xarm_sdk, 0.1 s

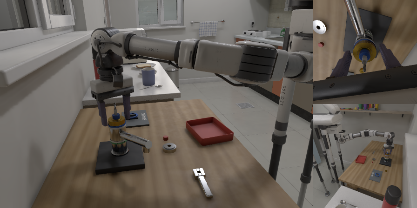R 846 -179 134, 0 0 -100, 99 16 0, 63. Base. Camera 1010 450 413, -40 -85 -35, -89 44 -5
arm.set_servo_cartesian([845.6, -178.8, 133.8, -179.9, 0.3, 99.0])
arm.set_gripper_position(490)
base.move(0.0, 0.0, 0.0)

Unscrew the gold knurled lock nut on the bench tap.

arm.set_servo_cartesian([845.6, -178.9, 133.9, -179.9, 0.3, 99.0])
arm.set_gripper_position(282)
base.move(-0.2, -0.2, 0.0)
